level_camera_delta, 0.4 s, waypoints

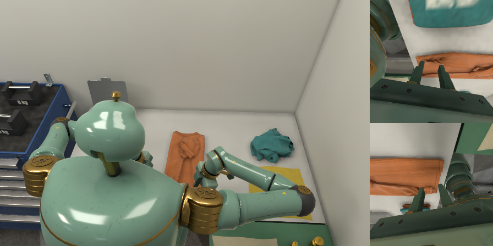R 41 1022 577, -33 94 -5, 23 3 -97, 35. L -147 1016 623, 36 93 -8, 30 -3 96, 35. Base. Camera 1131, -1 74 68, 100 1 0

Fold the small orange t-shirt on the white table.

R529550478495533509500 L572554445495509496500
